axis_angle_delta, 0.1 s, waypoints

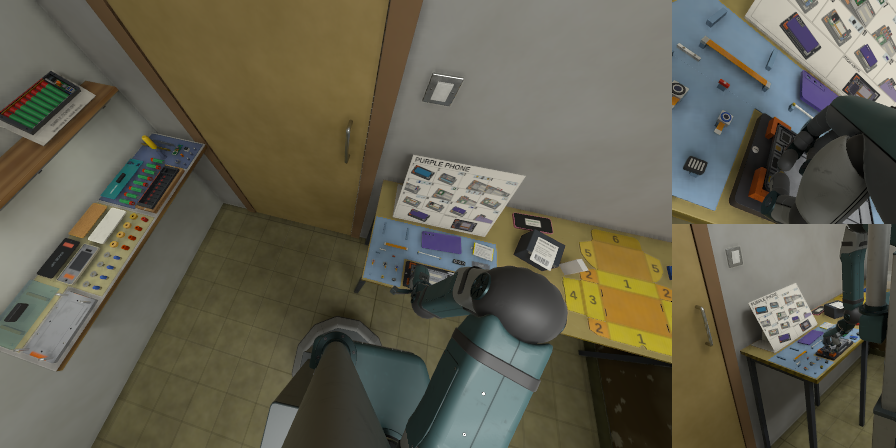R 192 440 27, 0 0 -100, 31 95 0, 0, tips 18 35 106, 19 55 108, 6 43 69. Base. Head 100 66. Camera -71 232 908, -7 40 -91, 98 18 0

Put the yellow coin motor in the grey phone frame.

position: 0.0 0.0 -0.8; rotation: 0.02 0.04 1.00 0.8; thumb: 0.0 0.2 -0.1; index: 0.0 -0.3 -0.1; middle: 0.0 0.0 0.0
base: 0.0 0.0 0.0
head: -0.2 0.0
